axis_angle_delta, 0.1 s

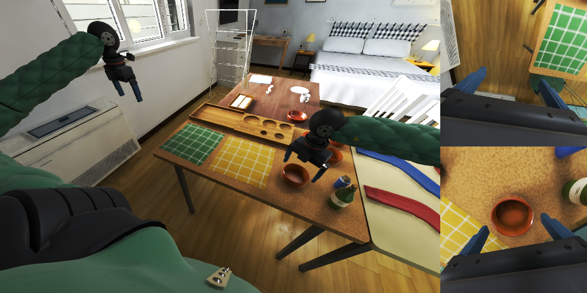R 587 -57 72, 0 -1 -100, -42 -91 1, 110. L 487 693 240, 0 0 -100, 0 -100 0, 110. Base. Camera 131 44 526, 63 35 -69, 48 -88 0

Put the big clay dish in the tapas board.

right position: 0.2 0.1 -1.4
left position: 0.0 0.0 0.0; rotation: 0.99 -0.12 0.10 0.1
base: 0.0 0.0 0.0
